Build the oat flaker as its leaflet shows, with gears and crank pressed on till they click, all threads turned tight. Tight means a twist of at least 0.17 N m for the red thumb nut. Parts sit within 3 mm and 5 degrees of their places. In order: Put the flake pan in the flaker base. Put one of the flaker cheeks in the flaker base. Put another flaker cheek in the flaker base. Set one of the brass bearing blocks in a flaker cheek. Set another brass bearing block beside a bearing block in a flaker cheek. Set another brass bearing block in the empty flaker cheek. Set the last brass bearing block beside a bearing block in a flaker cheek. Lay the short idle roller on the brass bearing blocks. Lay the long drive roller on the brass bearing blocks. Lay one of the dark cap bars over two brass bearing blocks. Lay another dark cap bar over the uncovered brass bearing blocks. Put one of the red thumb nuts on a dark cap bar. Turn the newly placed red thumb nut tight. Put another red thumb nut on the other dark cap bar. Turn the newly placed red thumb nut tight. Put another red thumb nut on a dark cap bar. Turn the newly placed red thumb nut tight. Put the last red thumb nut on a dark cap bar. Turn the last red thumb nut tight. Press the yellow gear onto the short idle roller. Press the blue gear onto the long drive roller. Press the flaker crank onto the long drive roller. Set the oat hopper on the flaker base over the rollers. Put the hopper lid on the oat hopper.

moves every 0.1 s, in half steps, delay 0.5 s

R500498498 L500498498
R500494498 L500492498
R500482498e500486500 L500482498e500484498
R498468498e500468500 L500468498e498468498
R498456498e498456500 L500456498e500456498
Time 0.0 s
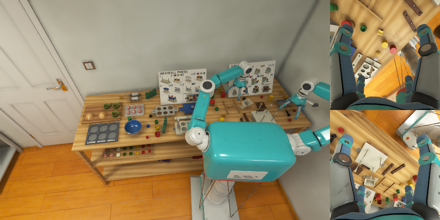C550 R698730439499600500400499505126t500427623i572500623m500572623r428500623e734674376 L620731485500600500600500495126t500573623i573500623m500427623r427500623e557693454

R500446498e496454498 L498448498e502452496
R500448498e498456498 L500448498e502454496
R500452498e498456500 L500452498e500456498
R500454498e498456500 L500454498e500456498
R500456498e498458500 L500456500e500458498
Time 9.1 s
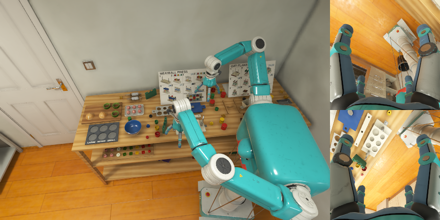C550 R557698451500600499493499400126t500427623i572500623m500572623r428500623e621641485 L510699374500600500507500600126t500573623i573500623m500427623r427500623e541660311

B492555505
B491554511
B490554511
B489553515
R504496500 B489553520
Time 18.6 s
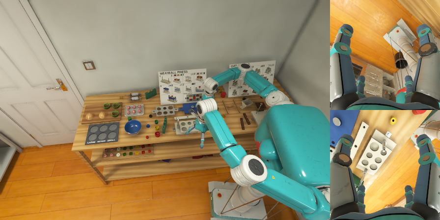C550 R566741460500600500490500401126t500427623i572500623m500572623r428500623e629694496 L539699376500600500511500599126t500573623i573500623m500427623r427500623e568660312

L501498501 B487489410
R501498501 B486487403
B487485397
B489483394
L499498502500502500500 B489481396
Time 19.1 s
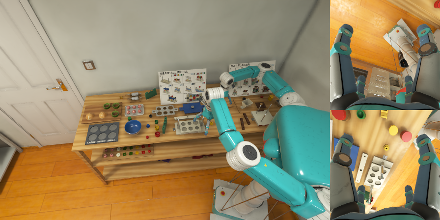C550 R595741472500600500470500404126t500427623i572500623m500572623r428500623e663694495 L551699395500600500530500595126t500573623i573500623m500427623r427500623e567660326

B490479402
B490477406
B491475413
B492473421
B493471428
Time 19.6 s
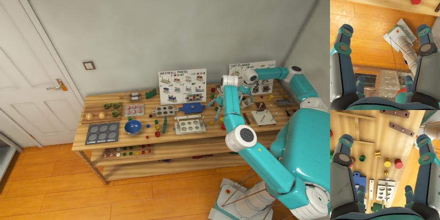C550 R636741479500600500446500416126t500427623i572500623m500572623r428500623e708694483 L573699416500600500554500584126t500573623i573500623m500427623r427500623e570660347

L500498500 B494469444
L496498499500498500500 B494467456
R498498500 B495466467
R498498500 L498498498 B497464476
R500498500
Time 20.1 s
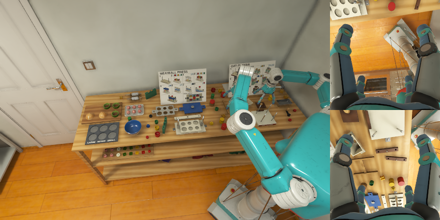C550 R675741477500600500425500433126t500427623i572500623m500572623r428500623e745694461 L598699433500600500575500566126t500573623i573500623m500427623r427500623e576660367

hold
hold
hold
hold
hold
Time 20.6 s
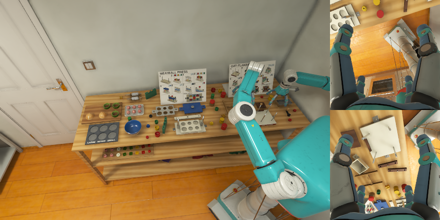C550 R694741473500600500417500445126t500427623i572500623m500572623r428500623e761694447 L611699440500600500584500555126t500573623i573500623m500427623r427500623e580660377

hold
hold
hold
hold
B503500499
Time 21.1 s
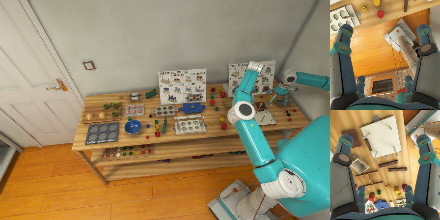C550 R692741474501600500417500444126t500427623i572500623m500572623r428500623e760694449 L610699440500600499583500556126t500573623i573500623m500427623r427500623e580660376

B514500493
B527499477
R503502508 B537499473
B537500492
R492496497 B528500494
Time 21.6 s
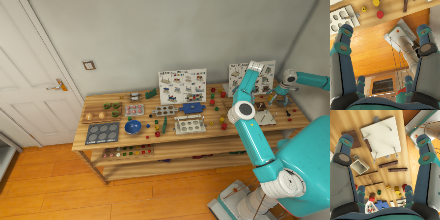C550 R693741474501600500417500444126t500427623i572500623m500572623r428500623e760694448 L610699440500600499583500556126t500573623i573500623m500427623r427500623e580660377

B514499502
hold
hold
hold
hold
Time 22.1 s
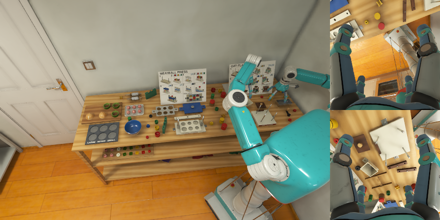C550 R696742485500600499413500451126t500427623i572500623m500572623r428500623e761694452 L611700459500600499588501548126t500573623i573500623m500427623r427500623e575660397

hold
hold
hold
hold
hold
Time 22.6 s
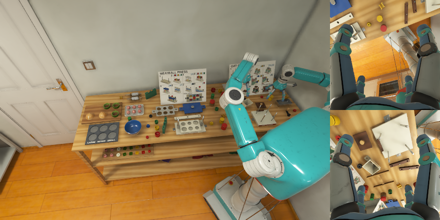C550 R694741487500600500413500451126t500427623i572500623m500572623r428500623e759694456 L609699460500600500587500549126t500573623i573500623m500427623r427500623e573660400

Rt500504500m500497500 B500500500
Rt500509502m500490502
Rt500512503m500487503
Rt500513502m500487502
Rt500511501m500488501
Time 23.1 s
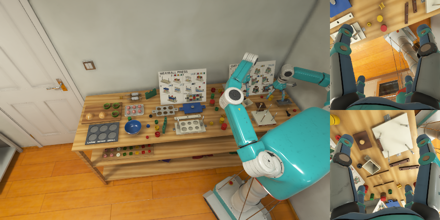C550 R694741487500600500413500451126t500427623i572500623m500572623r428500623e759694456 L609699460500600499587500549126t500573623i573500623m500427623r427500623e574660400

Rt500509500m500490500
Rt500509499m500491499
Rt500509499m500492499
Rt500509498m500492498
Rt500507498m500493498
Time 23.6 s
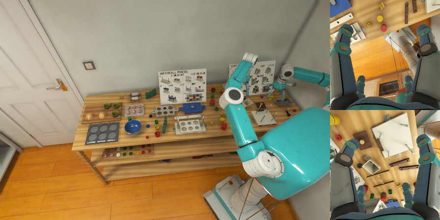C550 R694741487501600500413500451109t500439626i572500623m500561626r428500623e759694456 L609699460500600499587500549126t500573623i573500623m500427623r427500623e574660400

hold
Rt500501499
hold
R504492502500504500500
R509486511500510500500
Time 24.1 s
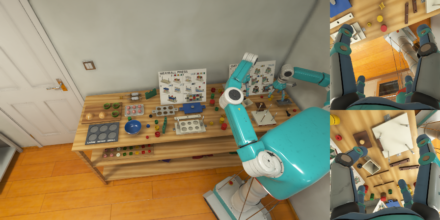C550 R694741487501600500413500451081t500453625i572500623m500547625r428500623e759694456 L609699460500600499587500549126t500573623i573500623m500427623r427500623e574660400

R520484527500522500500
R531486544500534500500
R544490563500548500500
R553492576502558500500
R563496575502562500500
